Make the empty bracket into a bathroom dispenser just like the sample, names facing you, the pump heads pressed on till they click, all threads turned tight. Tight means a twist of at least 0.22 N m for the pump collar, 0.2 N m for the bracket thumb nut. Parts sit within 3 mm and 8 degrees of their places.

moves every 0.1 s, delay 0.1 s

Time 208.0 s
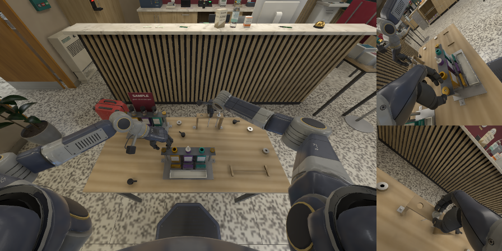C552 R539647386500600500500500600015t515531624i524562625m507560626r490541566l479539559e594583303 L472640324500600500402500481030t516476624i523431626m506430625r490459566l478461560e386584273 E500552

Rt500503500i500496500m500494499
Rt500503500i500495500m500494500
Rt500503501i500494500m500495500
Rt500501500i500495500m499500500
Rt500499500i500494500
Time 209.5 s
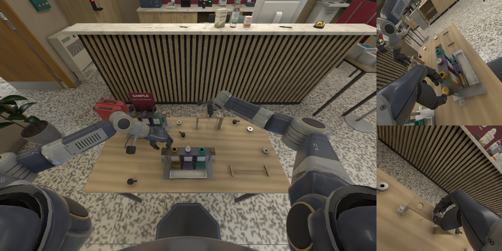C552 R539646386500600500500500600004t516535624i523554625m506554625r490540560l479539554e594583303 L472641324500600500402500481030t516476624i523431626m506430625r490459566l478461560e386584273 E500552

R500463499e504482503
R500450498t499508498r500501498l500501499e505475504
R500441498e505470504
R500438498e503469504
R497442489500496500500t499510497m499493497r499501499l500501499e508474498
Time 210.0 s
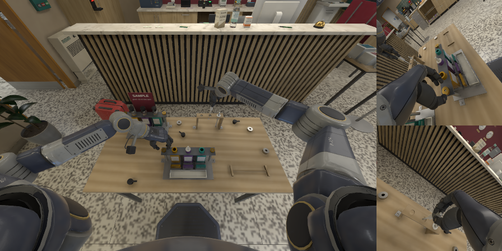C552 R539618386500600500500500600004t516535624i523554625m506554625r491541557l479541552e597569304 L472640324500600500402500481030t516476624i523431626m506430625r490459566l478461560e386584273 E500552

R492451471501488500500t500512496i499496499e514481492
R489463455501481500500m499492497r499501499l500501499e521488485
R487475445501476501500r500501499e526495479
R485484441501474501500i499495498m500492496e525502478
R484491440501474501500t499511496e521507479
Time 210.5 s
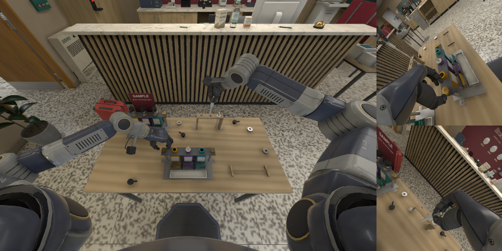C552 R532600362499600503465497594003t516536624i523554625m506554626r490542556l478542551e609563295 L472640324500600500402500481030t516476624i523431626m506430625r490459566l478461560e386584274 E500552

R483497440501473501500e519510479
R483501439501473501500e516513480
R484508440500474501500e513517482
R485515445500476502500e510521483
R488520457500481502500e506521486
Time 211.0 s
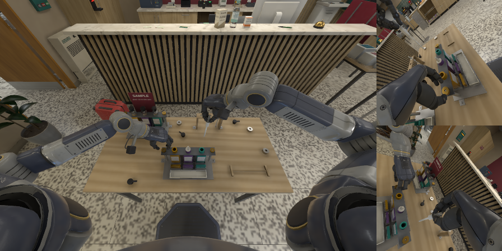C552 R523602331496600505425494566003t516535624i523553625m506554625r490543556l478542551e617571285 L472640324500600500402500481030t516476624i523431626m506430625r490459566l478461560e386584274 E500552

R492520474500488501500
R496515488i499497499r500501500
R499508496499498501500t499508498i500499500m500494497
R500503498
R500501499t498508498i500498499
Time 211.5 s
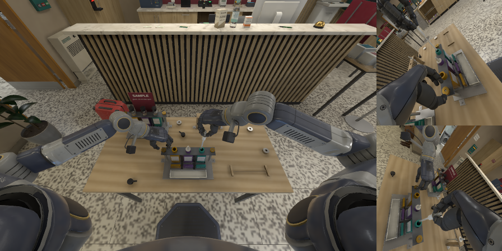C552 R521609323494600504418493557004t516535624i524554625m507554626r490543556l478542551e618576281 L472640324500600500402500481030t516476624i523431626m506430625r490459566l478461560e386584274 E500552

hold
hold
R499503499501500497500
R497507500502500494500
R498507499
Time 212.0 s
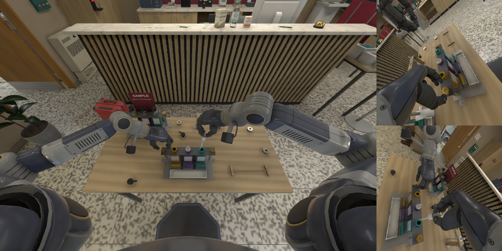C552 R520611324499600505418496557004t515535624i524553625m507554626r490543556l478542551e616575284 L472640324500600500402500481030t516476624i523431626m506430625r490459566l478461560e386584274 E500552

R499506499
R500504499
R501502498
R501501498
R500500499
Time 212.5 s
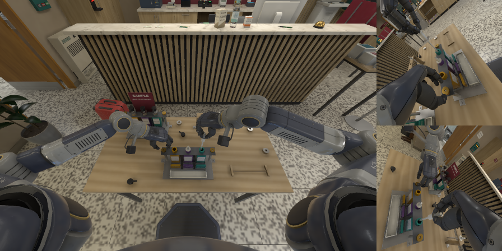C552 R520613324499600505418497557004t515535624i524553625m507554626r490543556l478542551e616576284 L472640324500600500402500481030t516476624i523431626m506430625r490459566l478461560e386584274 E500552

hold
hold
R500510499500500497500
R499521499500500496500e496502505
R499526499
R500526499501500499500
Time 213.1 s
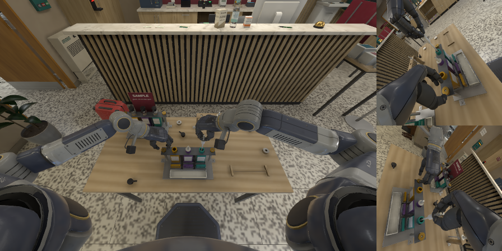C552 R520621324503600505418500557004t515535624i524553625m507554626r490543556l478542551e615578284 L472640324500600500402500481030t516476624i523431626m506430625r490459566l478461560e386584274 E500552

R501527499
R500527499
R500527498
R500526499e497513495
R500524499t500509497m499493496e498510496
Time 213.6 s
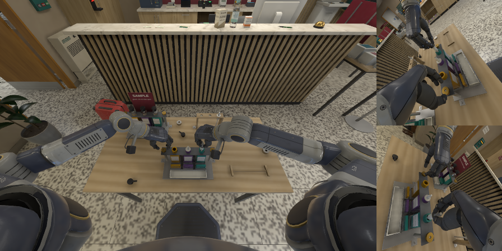C552 R520636324504600505418500557004t515535624i524553625m507554626r490543556l478542551e614587281 L472640324500600500402500481030t516476624i523431626m506430625r490459566l478461560e386584274 E500552

R500520499
R500511499
hold
hold
Rt499506498i499499500m499495498
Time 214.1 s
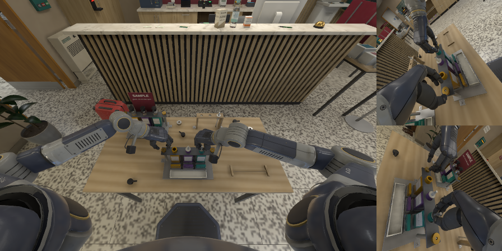C552 R520642324504600506418500557003t516535624i524554625m506554625r490543556l478542551e614589280 L472640324500600500402500481030t516476624i523431626m506430625r490459566l478461560e386584274 E500552

R500498499t500502499i500499500m500498499
Rt500499500i500501500m500501500
R500496499t500498500i500502500m501502500
R501487499499500501500t500497500i500504500m500503500
R501478499497500502500t500496500i500505500m500504500
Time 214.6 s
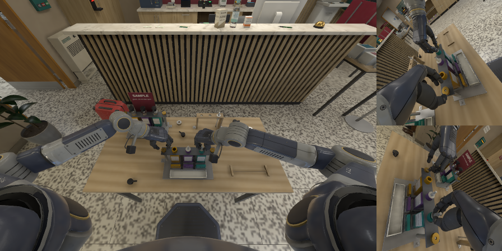C552 R520639324503600505418500557008t516533624i524556625m507556626r490543556l478542551e614588280 L472640324500600500402500481030t516476624i523431626m506430625r490459566l478461560e386584274 E500552

R501477500497500502500t500493500i500509500m500510500r500498503l500498504
R500481500497500502500t499496500m500508500r500499503l500499503
R500488499r500498506l501498506
R500495499499500501500r500499504
R500498499l500500503
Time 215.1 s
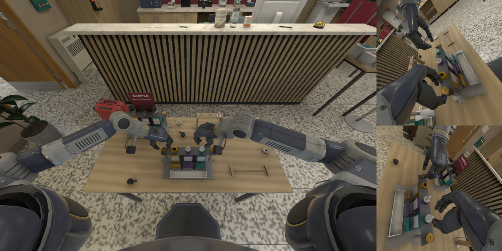C552 R520631324500600501418500557022t515528624i524565625m506565626r490541562l479539557e615584281 L472640324500600500402500481030t516476624i523431626m506430625r490459566l478461560e386584274 E500552

Rr500500502l500500502
Rr500500502l500500502
hold
R501498500500501500500t500498500i500503500m500503500r500500502 L500497499
R504489505500503500500 L499488500500499500500
R508479513500506500500 L496477503500496500500
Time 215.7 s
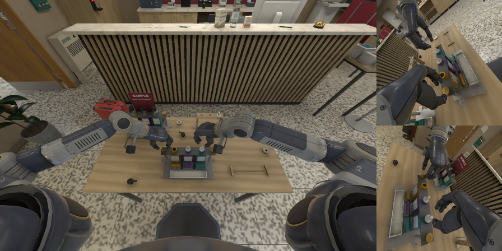C552 R521629325500600500419500559026t515526624i524567625m506567626r490541565l478539559e616583281 L472638325500600500402500480030t516476624i523431626m506430625r490459566l478461560e386583274 E500552

R515477529500513500500r500499501e500484507 L488468511500489500500
R523480543500520500500e498485508 L480463519500481500500
R527486551500523500500e497490508 L472466527500474500500
R528493555500525500500e494493511 L467473532500468500500
R529500555500525500500e491496513 L465484534500467500500
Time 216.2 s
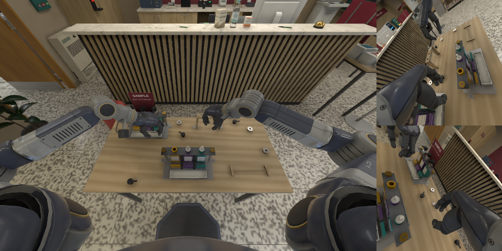C552 R533620349500600500446500584027t515526624i524568625m506568626r490540566l478539559e615577286 L459621337500600500418500443030t516476624i523431626m506430625r490459566l478461560e381573270 E500552

R529504555500525500500e488500515 L468494532500469500500
R529509554501525499500e486500517 L477504522500478500500
R528515553501524499500e483503518 L487509511501488500500
R526522548501522500500e481508517 L495507504501495500500
R522528540501519500500e480510516 L499504500
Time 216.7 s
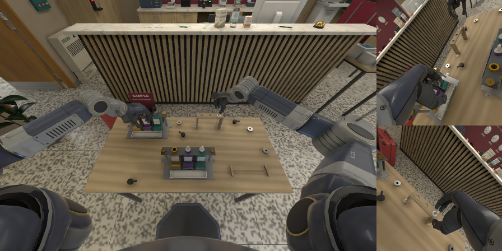C552 R549627378499600499488501599027t515526624i524568625m506568626r490540566l478539559e607578294 L449622348501600500442500418030t516476624i523431626m506430625r490459566l478461560e380571268 E500552

R514528525501512499500e484510511 L501502499500500501500
R506522511501506499500
R502514503
R501506500
hold
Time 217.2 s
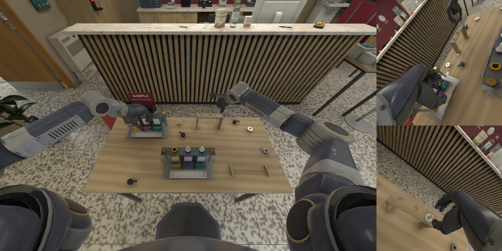C552 R553637386500600500501500600027t515526624i524568625m506568626r490540566l478539559e602582297 L449623348500600500442500418030t516476624i523431626m506430625r490459566l478461560e380571269 E500552

hold
L500499499
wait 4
L501499498
hold
hold
L500499499
hold
R500505499
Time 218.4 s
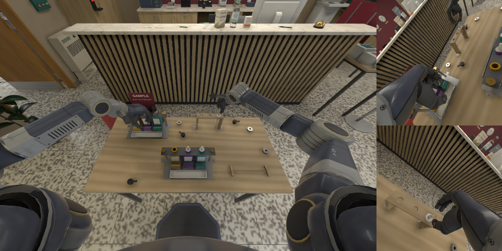C552 R553637386500600500501500600027t515526624i524568625m506568626r490540566l478539559e602582297 L449623347500600500442500418030t516476624i523431626m506430625r490459566l478461560e380571269 E500552

R499516498
R498522498
R499522499
R500516499
R501507499
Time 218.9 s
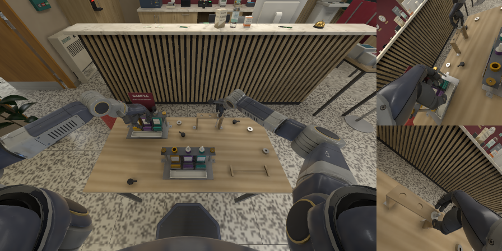C552 R552647386500600500501500600027t515526624i524568625m506568626r490540566l478539559e600587296 L449623347500600500442500418030t516476624i523431626m506430625r490459566l478461560e380571269 E500552

hold
hold
Rt500504500i500496500m500495500
Ri500495500m500494500
Rt500504500i500495500m500494500
Rt500504500i500495500m500494499
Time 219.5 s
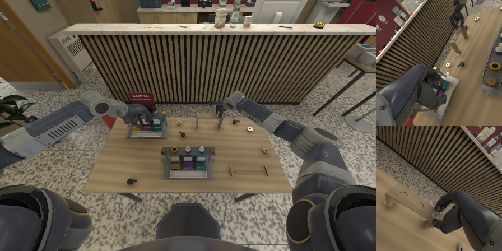C552 R552648386500600500501500600019t515529624i524563625m506563626r490540566l478539559e600588296 L449623347500600500442500418030t516476624i523431626m506430625r490459566l478461560e380571269 E500552

Ri500495500m500494500
Rt500503500i500495500m500495500
Rt500503500i500495500m500500499
Rt500504500i500495500
Rt500499500i500494500
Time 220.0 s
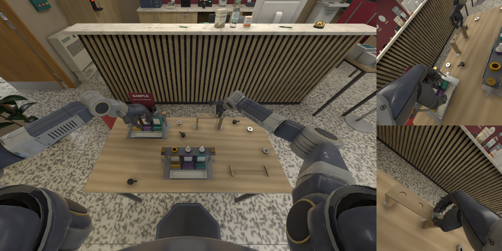C552 R552647386500600500501500600010t515533624i524556626m507561625r490540566l478539559e600587296 L449623347500600500442500418030t516476624i523431626m506430625r490459566l478461560e380571269 E500552

Ri500494500
Rt500503499i499498499m500498500
Rt501507498i499498498m500497499r500500497l501500498
Rt501509498i498498498m500496499
Rt501505499i499498499m500498500r500500497l501500497 L501499499
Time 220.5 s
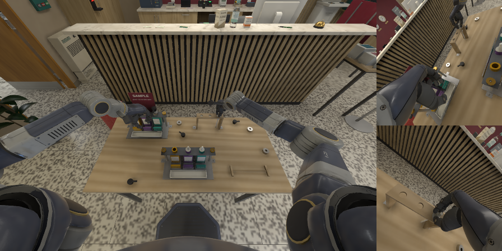C552 R552647386500600500501500600006t515535624i524555626m507558624r490540564l479539558e600588296 L449623347500600500442500418030t516476624i523431626m506430625r490459566l478461560e381571269 E500552

Rt500505499i499496499r500500497
Rt501506498m499498499r500500497l500500498
Rt501507498i499495498r500500497l500500498
Rr500500497l500500498
Rt501508498i498494498m500497499l500501498
Rr500501498l500501498
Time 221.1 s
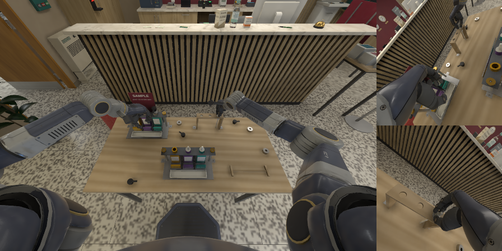C552 R552647386500600500501500600006t515536624i524555626m506558624r490540559l479539554e600588296 L449623348500600500442500418030t516476624i523431626m506430625r490459566l478461560e381571269 E500552

Rr500501498l500501498
hold
hold
Rr499501499l500501499
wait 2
R501486499r500502499e502491503
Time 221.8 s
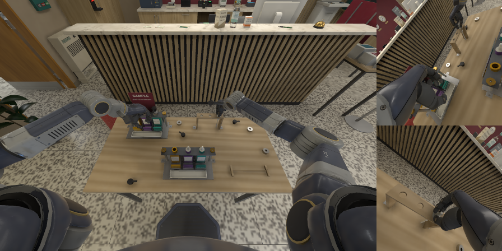C552 R552647386500600500501500600005t515536624i524555626m506557624r490541557l478542551e600588296 L449623348500600500442500418030t516476624i523431626m506430625r490459566l478461560e381571269 E500552

R502471499e505483504
R501456499e506478504
R500446499e505476504
R500440498e503471506
R497440496500499500500t501509497e502469506
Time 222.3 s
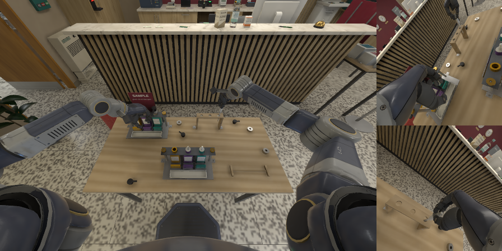C552 R553623386500600500501500600005t515536624i524555626m506558625r490543556l478542551e604575298 L449623348500600500442500418030t516476624i523431626m506430625r490459566l478461560e380571269 E500552

R485447486500497500500t501511497i499492497m500496498
R473457474500494500500t501511496
R464468465501492500500t501512496m500495498
R460478460501490500500e500489501
R457486458501490500500m500494498e496492504
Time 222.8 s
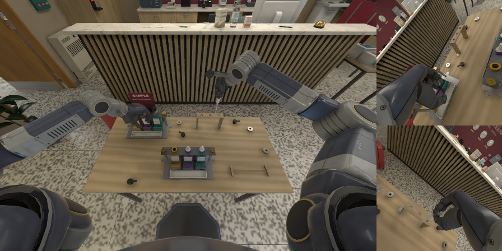C552 R537601372500600502488498599002t515538623i524551625m506558625r490543556l478542551e604565299 L449622348500600500442500418030t516476624i523431626m506430625r490459566l478461560e380571269 E500552

R456490457501490500500e492495507
R456493457501489501500e488495509
R456495457501490501500
R456499456501490501500
R456501456500489501500t501510497i499497499m499493497e476499515
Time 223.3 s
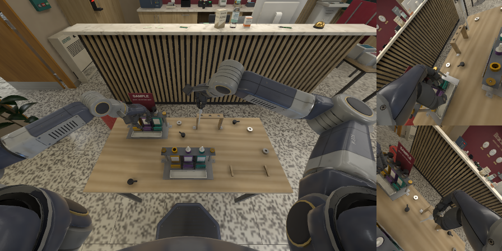C552 R512599349499600505470495595002t515538623i524551625m506558625r490543556l478542551e598563304 L449623348500600500442500418030t516476624i523431626m506430625r490459566l478461560e381571269 E500552

R456504457500489500500e474497516
R457508458501490500500e470499517
R460514460501491501500
R465519464501492501500t500506498i499499500m500494498
R477519476500494501500
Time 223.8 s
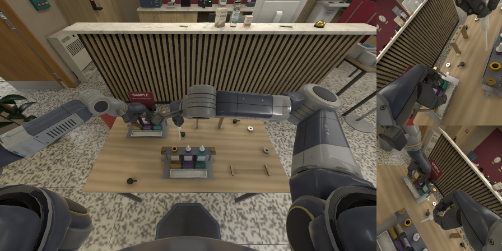C552 R490603327497600506453493588001t516538624i524552625m505558625r490543556l478542551e582563313 L449621348500600500442500418030t516476624i523431626m506430625r490459566l478461560e381570269 E500552

R489517487
R497511495500499501500
R500505498
hold
hold
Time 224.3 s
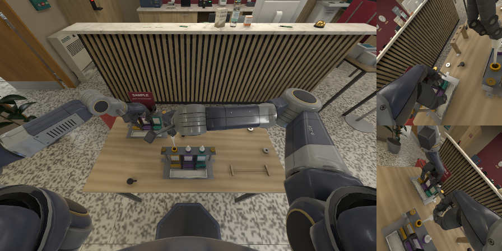C552 R486609324496600506450493587002t516538624i523552625m505558625r490543556l478542551e579566314 L449621348500600500442500418030t516476624i523431626m506430625r490459566l478461560e381570269 E500552

hold
R501505500498500500500
R500511500497500501500
R500509500498500501500
R501504499
hold
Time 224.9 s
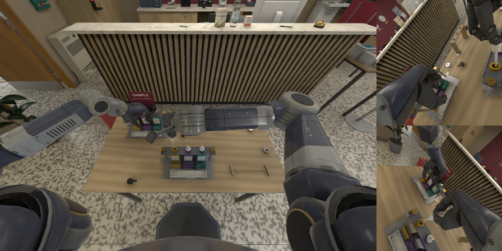C552 R486612324496600503450496587002t516538624i523552625m505558625r490543556l478542551e579569313 L449621348500600500442500418030t516476624i523431626m506430625r490459566l478461560e381570269 E500552

hold
hold
R501510499
R502521499t499507498m500494497
R502526499e502513497
